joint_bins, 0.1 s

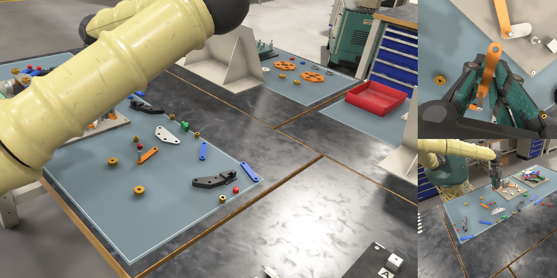R joints 129 38 49 115 -67 -67 -24, 658 -148 107, -1 -1 -100, 100 -8 -1, 17. Torso joints 562. Base. Camera -188 -677 648, 82 19 -54, 28 -95 9

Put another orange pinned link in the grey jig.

122 122 134 123 127 127 103 1 129 128 128 128
